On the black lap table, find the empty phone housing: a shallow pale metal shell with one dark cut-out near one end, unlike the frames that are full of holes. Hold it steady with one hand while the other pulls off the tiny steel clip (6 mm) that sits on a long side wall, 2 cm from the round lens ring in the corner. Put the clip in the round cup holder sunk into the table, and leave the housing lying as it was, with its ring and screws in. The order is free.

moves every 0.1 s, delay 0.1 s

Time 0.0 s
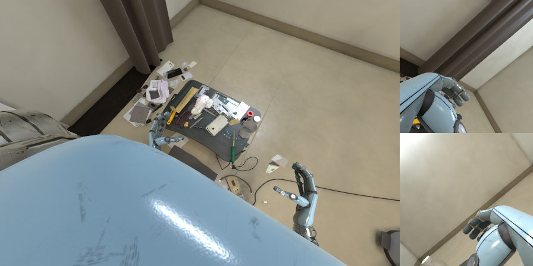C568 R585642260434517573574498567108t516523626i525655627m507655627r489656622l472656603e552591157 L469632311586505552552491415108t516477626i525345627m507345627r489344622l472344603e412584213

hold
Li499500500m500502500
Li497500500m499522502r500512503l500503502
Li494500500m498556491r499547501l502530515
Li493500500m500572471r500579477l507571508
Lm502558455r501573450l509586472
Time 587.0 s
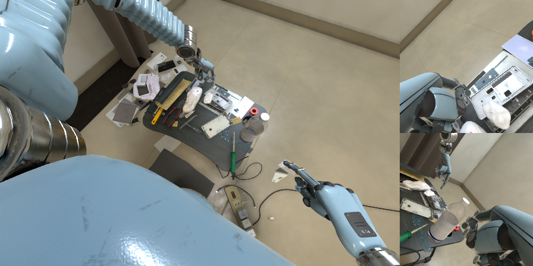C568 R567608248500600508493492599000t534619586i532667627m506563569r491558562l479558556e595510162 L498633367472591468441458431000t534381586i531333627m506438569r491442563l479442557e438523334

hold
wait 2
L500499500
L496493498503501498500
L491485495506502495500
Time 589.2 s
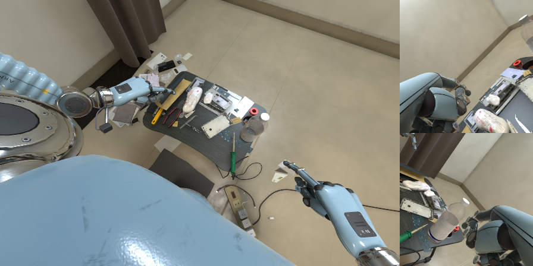C568 R567608248500600508493492599000t534619586i532667627m506563569r491558562l479558556e595510162 L450614327512599510424516437000t534381586i531333627m506438569r491442563l479442557e390506297

L492501494
hold
hold
hold
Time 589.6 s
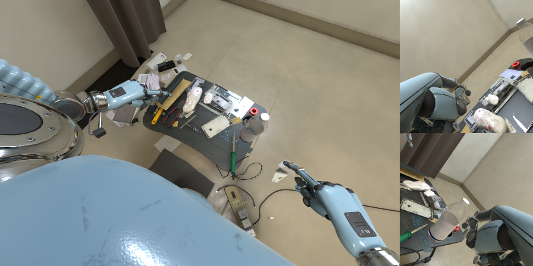C568 R567608248500600508493492599000t534619586i532667627m506563569r491558562l479558556e595510162 L448614325513599511424517438000t534381586i531333627m506438569r491442563l479442557e389506297

hold
hold
hold
hold
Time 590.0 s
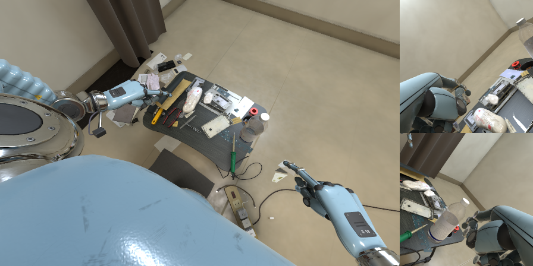C568 R567608248500600508493492599000t534619586i532667627m506563569r491558562l479558556e595510162 L448614325513599511424517438000t534381586i531333627m506438569r491442563l479442557e389505297

hold
hold
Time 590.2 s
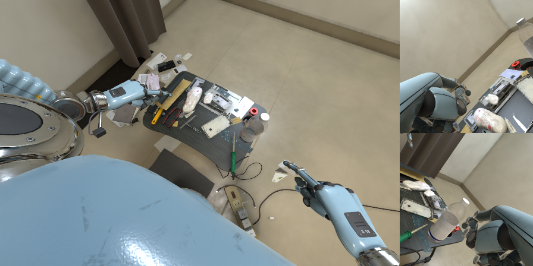C568 R567608248500600508493492599000t534619586i532667627m506563569r491558562l479558556e595510162 L448614325513599511424517438000t534381586i531333627m506438569r491442563l479442557e390505297

hold
hold
hold
hold
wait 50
done
